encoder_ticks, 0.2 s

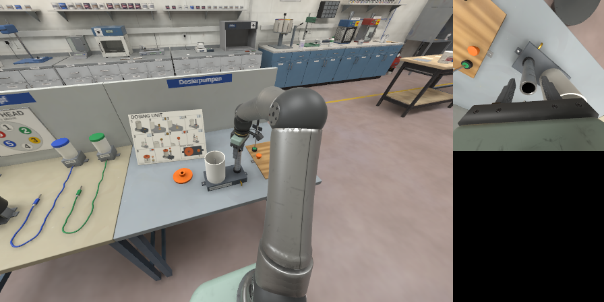R joints 26 28 17 96 -6 54 -50, 571 -109 1031, 6 4 -100, -68 73 -1, 55. Torso joints 550. Base. Head -17 41. Camera 13 125 1570, 72 -22 -66, -30 -96 0
2341,2371,2243,3139,1978,2661,1475,55,550,0,0,2048,1852,2517

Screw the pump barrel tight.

2364,2393,2296,3110,1909,2714,1231,55,550,0,0,2048,1852,2517
